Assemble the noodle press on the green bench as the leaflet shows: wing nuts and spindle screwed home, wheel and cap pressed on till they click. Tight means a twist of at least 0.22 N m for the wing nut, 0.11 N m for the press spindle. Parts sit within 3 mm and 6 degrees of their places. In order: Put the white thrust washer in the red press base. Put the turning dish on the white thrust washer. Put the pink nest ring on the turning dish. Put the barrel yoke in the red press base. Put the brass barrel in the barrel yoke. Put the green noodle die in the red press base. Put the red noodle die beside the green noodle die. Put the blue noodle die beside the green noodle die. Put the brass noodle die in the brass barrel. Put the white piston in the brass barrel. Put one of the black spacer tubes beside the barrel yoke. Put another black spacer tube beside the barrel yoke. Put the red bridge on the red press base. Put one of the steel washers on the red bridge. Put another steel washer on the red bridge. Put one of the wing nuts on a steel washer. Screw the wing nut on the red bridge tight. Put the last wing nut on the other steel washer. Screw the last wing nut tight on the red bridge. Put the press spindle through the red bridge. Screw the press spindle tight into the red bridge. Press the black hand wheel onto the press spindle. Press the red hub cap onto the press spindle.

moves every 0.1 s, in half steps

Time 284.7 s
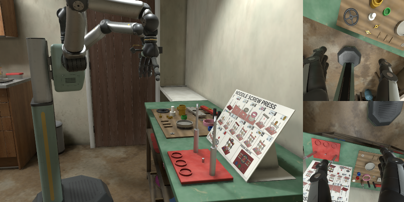C512 R498526515499600500461500592126t500425645i523574647m500574647r477574647e423445503 L491535644500600500539500408126t500576645i523426647m500426647r477426647e419456674

R496498501 L496498501
R496492501 L497494502
R497480502e506484501 L497482502e504486495
R498464501e506466501 L496466501e503468498
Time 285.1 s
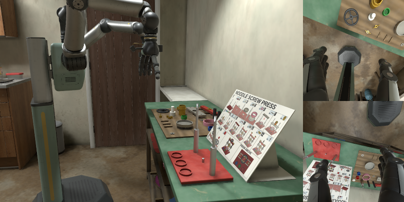C512 R498523515499600500461500592126t500425645i523574647m500574647r477574647e423444503 L491532644500600500539500408126t500576645i523426647m500426647r477426647e419454673

R496452501e505456504 L496452501e502458496
R496444501e503454508 L496446501e500458490
R497450502e505458506 L497452502e501460492
R498458501e507460502 L498458501e504462495
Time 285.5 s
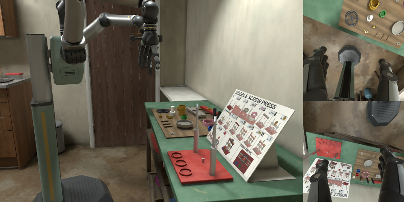C512 R498514515499600500461500592126t500425645i523574647m500574647r477574647e423434504 L491523644500600500539500408126t500576645i523426647m500426647r477426647e419445673

R498458501e506460501 L498458501e504462495
R498458501e506460501 L496458501e502462496
R496460501e504462499 L496460501e503464498
R496472501e506468495 L496472501e507470502
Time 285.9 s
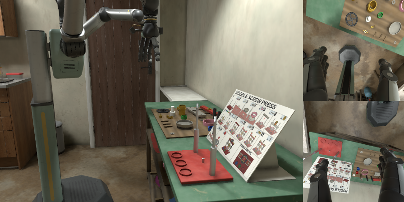C512 R498504514499600500461500592126t500425645i523574647m500574647r477574647e423425504 L491513644500600500539500408126t500576645i523426647m500426647r477426647e419436673

hold
hold
hold
hold
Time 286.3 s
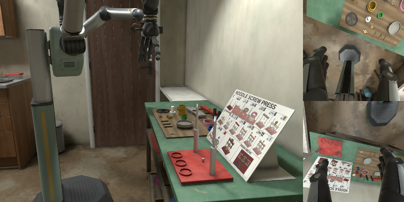C512 R498504514499600500461500592126t500425645i523574647m500574647r477574647e423423503 L491513644500600500539500408126t500576645i523426647m500426647r477426647e419434674

hold
hold
B503496495
B508489488
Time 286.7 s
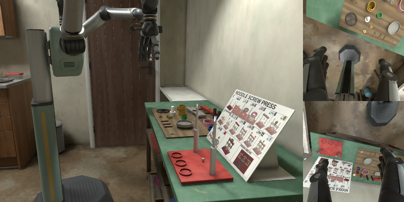C512 R498503513499600500462500592126t500425645i523574647m500574647r477574647e423423502 L492512643501600500538499407126t500576645i523426647m500426647r477426647e420434673

B513482481
B518475473
R504502495 L504500495 B522468466
B526462459
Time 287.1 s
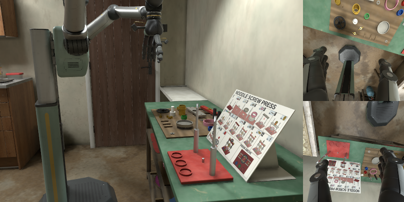C512 R502504493499600500470500595126t500425645i523574647m500574647r477574647e427423491 L508513622500600500529500404126t500576645i523426647m500426647r477426647e436434660

R496498498 B529457454
B532453449
B534449445
B536446442
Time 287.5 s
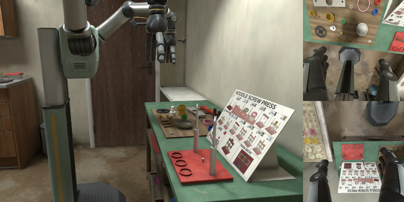C512 R504504457499600500486500599126t500425645i523574647m500574647r477574647e429423468 L530513584500600500514500401126t500576645i523426647m500426647r477426647e465434634

B538443439
B538442437
B538442438
B537443439
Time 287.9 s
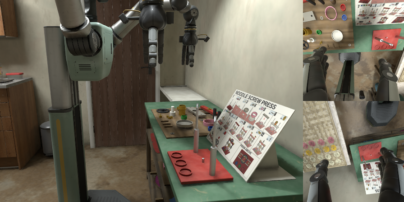C512 R499504413499600501505499600126t500425645i523574647m500574647r477574647e426423440 L549513533500600500495500400126t500576645i523426647m500426647r477426647e493434596

B537445441
B535448444
B532452448
B530455451
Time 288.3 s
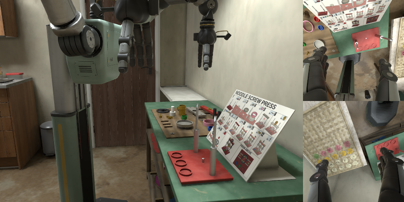C512 R488504381499600501520500598126t500425645i523574647m500574647r477574647e420423414 L556513492500600500480500402126t500576645i523426647m500426647r477426647e513433557

B527461457
B523467463
B519473471
B515479478
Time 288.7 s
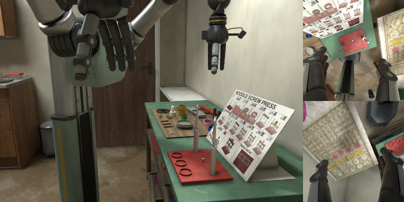C512 R476504355499600501532499595126t500425645i523574647m500574647r477574647e413423398 L557513457500600500468500405126t500576645i523426647m500426647r477426647e522433530

B510487485
B504494493
hold
hold
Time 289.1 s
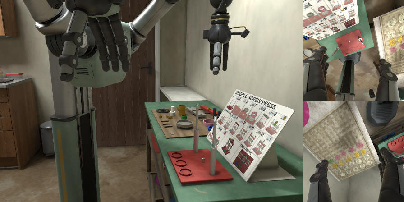C512 R474504352499600501534500594126t500425645i523574647m500574647r477574647e411423395 L557513452500600500466500406126t500576645i523426647m500426647r477426647e524433523

hold
hold
hold
hold
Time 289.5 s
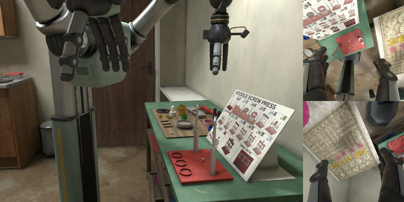C512 R474504352499600501534500594126t500425645i523574647m500574647r477574647e411423395 L557513452500600500466500406126t500576645i523426647m500426647r477426647e524434522

hold
hold
L498504521
L502512539
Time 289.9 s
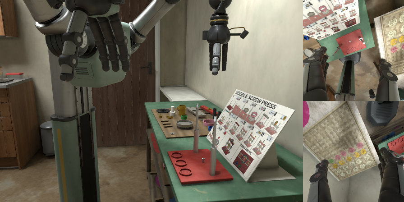C512 R474504352499600501534500594126t500425645i523574647m500574647r477574647e411423395 L557514454500600500466500406126t500576645i523426647m500426647r477426647e525433524

L506524561500498500500
R500498503 L508530577500494500500
L507532582500490500500
R498498504 L505530576500486500500
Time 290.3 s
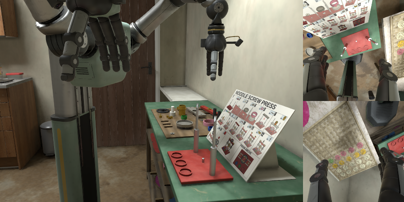C512 R474504352499600501534500594126t500425645i523574647m500574647r477574647e411423394 L559520470500600500471500404126t500576645i523426647m500426647r477426647e532434539

L503524560500486500500
L502516539500490500500
L500508520500494500500
hold
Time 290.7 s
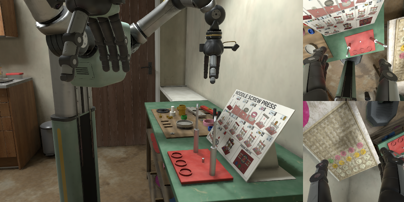C512 R474504352499600501534500594126t500425645i523574647m500574647r477574647e411423394 L560524477500600499478499403126t500576645i523426647m500426647r477426647e536435548

hold
hold
hold
hold
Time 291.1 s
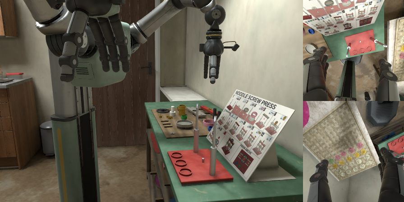C512 R474504352499600501534500594126t500425645i523574647m500574647r477574647e411423394 L560524477500600500478500402126t500576645i523426647m500426647r477426647e536435548

L498498504
L496496505
hold
L498498504
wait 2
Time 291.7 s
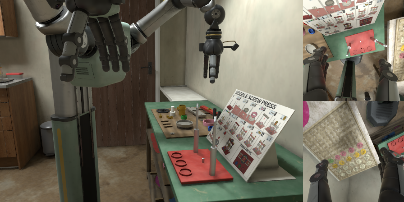C512 R474504352499600501534500594126t500425645i523574647m500574647r477574647e411423394 L559523477500600500478500402126t500576645i523426647m500426647r477426647e536435549

Li500499500r500499500
Li500492496r500492496
Li500484492r500484492
Li500481489r500481489
Li500485491r500485491
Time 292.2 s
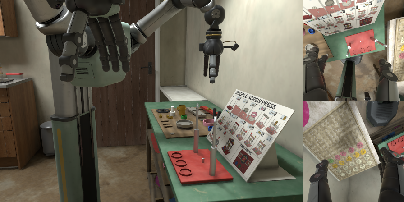C512 R474504352499600501534500594126t500425645i523574647m500574647r477574647e411423394 L559523477500600500478500402126t500576645i523409638m500426647r477409638e536435549

Li500487491r500487491
Li500490493r500490493
hold
hold
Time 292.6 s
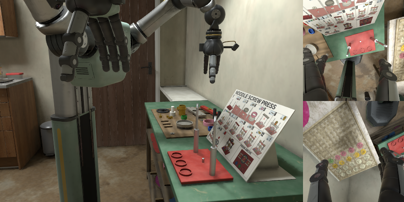C512 R474504352499600501534500594126t500425645i523574647m500574647r477574647e411423394 L559523477500600500478500402126t500576645i523399631m500426647r477399631e536435549

L502508523500492500500t500497500m500503500
L508520547500482500500t500493500m500507500
L514534572500470500500t500491500i500498498m500509500r500498498
L520546593500458500500t500490500m500510500
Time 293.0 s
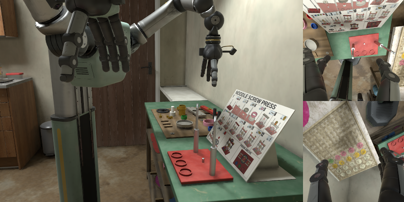C512 R474504352499600501534499594126t500425645i523574647m500574647r477574647e411423394 L561528486501600500491500400119t500569645i523399631m500433647r477399631e539438557

L521552602500448500500t500490500m500510500
L523552603500442500500t500492500m500511500e516534581
L524554602500436500500t500494500m500511500
L525554599500432500500t500494500m500511500
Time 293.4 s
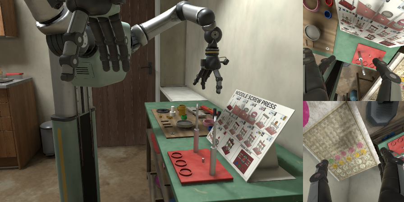C512 R474504352499600501534500594126t500425645i523574647m500574647r477574647e411423394 L568541511500600499541499409094t500559646i523400631m500448647r477400631e543446576

L526554601501430502500t500494499m500511498
L527554600501430502500t500493499m500511494
L529558598502430499500t500492499m500511489
L532560596502430499500t500491500m500511487e492540559
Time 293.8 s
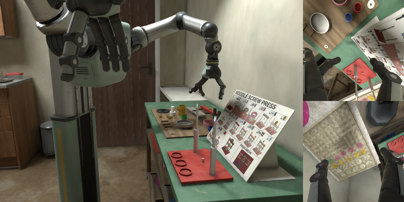C512 R474504352499600501534500594126t500425645i523574647m500574647r477574647e411423394 L575554532500600500582500443071t500551645i523400631m500463639r477400631e543457593

L535562594500430500500t500491496m500504493
L540562587502434499500t500490493m500504494
L547568582502438499500t500491490
L554570572502442499500t500491488
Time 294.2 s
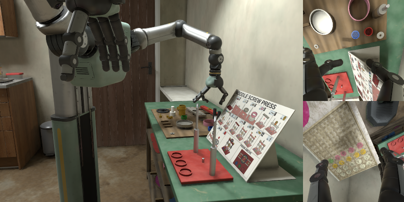C512 R474504352499600501534500594126t500425645i523574647m500574647r477574647e411423394 L583567549500600500599500484055t500540639i523400631m500468631r477400631e541466603

L563574558502448499500t500496493e514558499
L572576543500456497500t500498496
L579576526500464497500t500499497
L582572509500472497500t500498497e535562434
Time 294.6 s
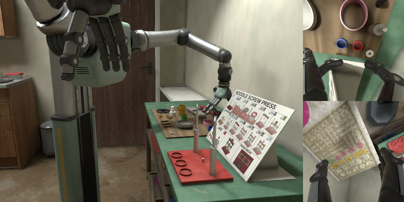C512 R474504352499600501534500594126t500425645i523574647m500574647r477574647e411423394 L599584559499600500598501519049t500535630i523400631m500469631r477400631e546478598

L576564495499484498500t500499502i500498498m500504499r500498498e535562426
L569556488499492498500t500501502m500501500
L556544485t500499501m500502500
L542534486t500498498i500496497m500498500r500496497
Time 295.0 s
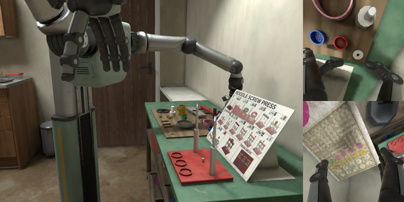C512 R474504352499600501534500594126t500425645i523574647m500574647r477574647e411423394 L614597557499600500596501528046t500534631i523400632m500471630r477400632e552491582

L530520490t500498498m500498500
L518510494i500498498r500498498
L508504497
hold
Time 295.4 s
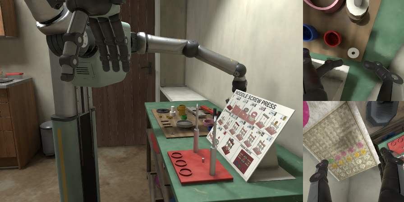C512 R474504352499600501534500594126t500425645i523574647m500574647r477574647e411423394 L619600555500600500596501527046t500532629i523398629m500469630r477398629e553495573

hold
hold
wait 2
L496498498
hold
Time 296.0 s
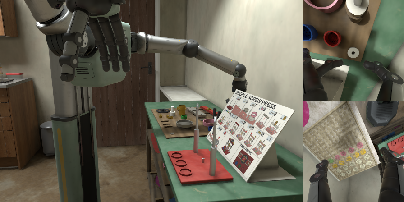C512 R474504352499600501534500594126t500425645i523574647m500574647r477574647e411423394 L619600555500600500596500527046t500532629i523398629m500469630r477398629e553495573

hold
hold
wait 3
L495516504
L493536508
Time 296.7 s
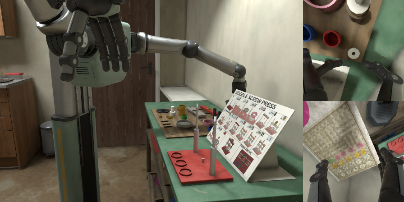C512 R474504352499600501534500594126t500425645i523574647m500574647r477574647e411423394 L619603555500600500596500527046t500532629i523398629m500469630r477398629e553496573

L493544508
L496540505
L496530505
L497518502
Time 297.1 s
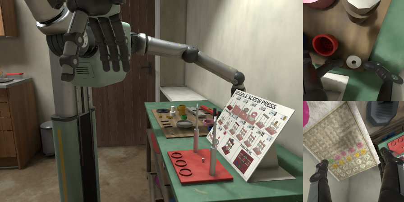C512 R474504352499600501534500594126t500425645i523574647m500574647r477574647e411423394 L619611556500600500596500527046t500532629i523398629m500469630r477398629e553503570

L497508500
Lm500500501
hold
Lt500497501m500501501
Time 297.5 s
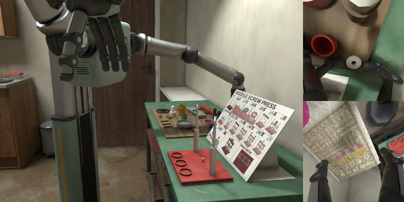C512 R474504352499600501534500594126t500425645i523574647m500574647r477574647e411423394 L619611556500600500596500527046t500532628i523398629m500469630r477398629e553503570

Lt500493501m500504501
Lt500490501m500508501
Lt500488500m500511501
L494504502t500490500m500511501
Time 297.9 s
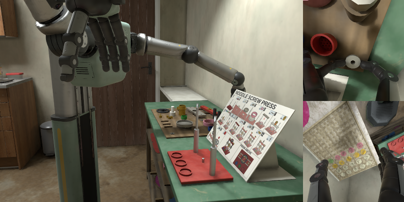C512 R474504352499600501534500594126t500425645i523574647m500574647r477574647e411423394 L619611556500600500596500527030t500523629i523398629m500476630r477398629e553503570

Lt500500501m500505500
Lt500503499i500502501m500503499r500502501
Lt500502498i500506505m500504497r500506505
Li500506505r500506505
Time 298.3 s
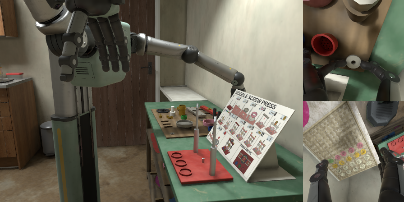C512 R474504352499600501534500594126t500425645i523574647m500574647r477574647e411423394 L618611556500600500596500527030t500525628i523400631m500477630r477401632e553503570

Lt500497499i500506505m500505499r500506505
Lt500497500i500506505r500506505
Li500506505r500507505
Li500506505r500506504
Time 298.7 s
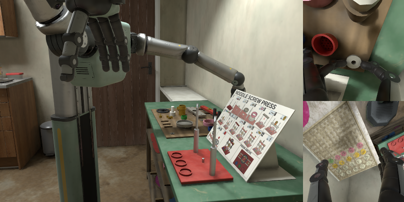C512 R474504352499600501534500594126t500425645i523574647m500574647r477574647e411423394 L618611556499600500596501527030t500525628i523401632m500478630r477408638e553503569

L497502502i500506505
L498494504i500506505r500504502
L498486504
L496472505t500497499m500505498r500504502
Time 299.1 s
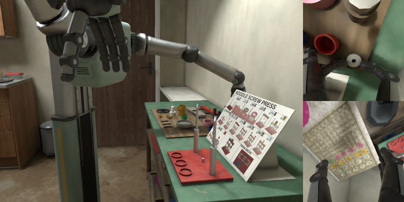C512 R474504352499600501534500594126t500425645i523574647m500574647r477574647e411423394 L618609556499600500596501527027t500524628i523406636m500479630r477412640e553502570

L492456506t500496499i500503502m500506498r500505503
L474434512t500497499m500505498
L455416516500498500500i500502501r500504502
L436408515500492500500t500496498i500503502m500505498
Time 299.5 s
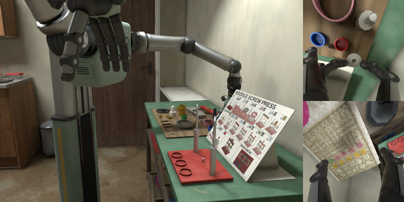C512 R474504352499600501534500594126t500425645i523574647m500574647r477574647e411423394 L612594559501600500596499529027t500524629i523409638m500480630r477417643e551491585

L425408504500488500500i500505503m500506498r500503502
L423414480500480503500i500505503r500503502e475450556
L425416456500472503500i500504503r500503502
L430424437501466502500i500504502e494462505
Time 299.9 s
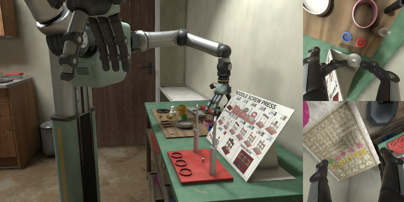C512 R474504352499600501534500594126t500425645i523574647m500574647r477574647e411423394 L596575553501600500590499545027t500524629i523414642m500479630r477420645e545479600

L438430424501460502500e501452484
L442434416500454503500i500500499e506442465
L444436412500448503500i500502501e510446453
L449438408501444502500i500504502e511450444
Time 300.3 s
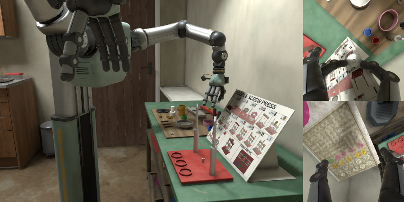C512 R474504352499600501534500594126t500425645i523574647m500574647r477574647e411423394 L583561534501600500568499574027t500524629i523417643m500479630r477421645e545468595

L452442406500440500500e509448436
L452444403498434501500e507450430
L452448403498430501500e504452425
L454452402498430501500e499450416
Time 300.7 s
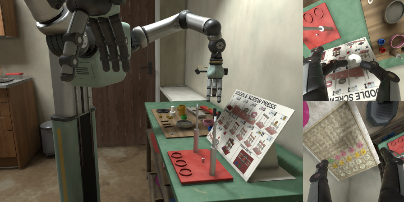C512 R474504352499600501534500594126t500425645i523574647m500574647r477574647e411423394 L574550515501600500530500595027t500524629i523420645m500479630r477421645e547456580

L453456400500428500500e498460414
L453466398500428500500e496468408
L452480393498428501500e496482405
L453500395498430501500e501506404
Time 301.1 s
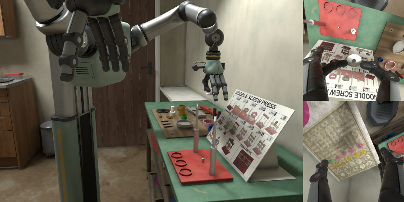C512 R474504352499600501534500594126t500425645i523574647m500574647r477574647e411423394 L563543489500600500470500595027t500524629i523420645m500479630r477421645e546449560

L454524399500432500500e505530406
L460554413499436498500e508548414
L464578425499440498500
L471596444499446498500
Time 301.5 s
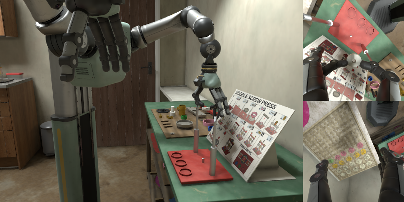C512 R474504352499600501534500594126t500425645i523574647m500574647r477574647e411423394 L554557470500600501430499571027t500524629i523420645m500479630r477421645e547458541

L478606461499452498500
L484614475497460500500
L488614487497470500500
L491608494499482498500
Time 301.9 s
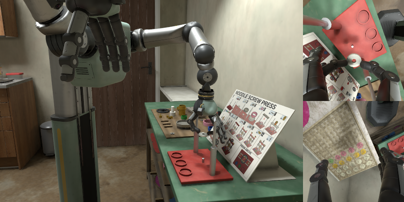C512 R474504352499600501534500594126t500425645i523574647m500574647r477574647e411423394 L551582464499600501413499549027t500524629i523420645m500479630r477421645e549477532

L493594498499490498500
L494578502
L497558502
L498538504
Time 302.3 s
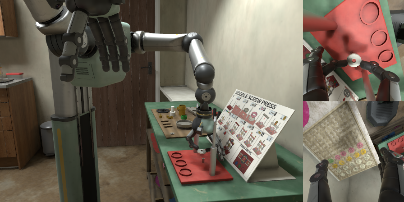C512 R474504352499600501534500594126t500425645i523574647m500574647r477574647e411423394 L550598463500600501411499546027t500524629i523420645m500479630r477421645e548490528

L498524504499500498500
hold
L498502501
hold
hold
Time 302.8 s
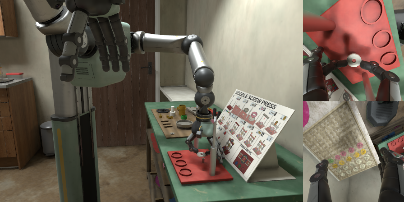C512 R474504352499600501534500594126t500425645i523574647m500574647r477574647e411423394 L550600463500600500411500546027t500524629i523420645m500479630r477421645e548492528

hold
hold
L501498504
Le498492494
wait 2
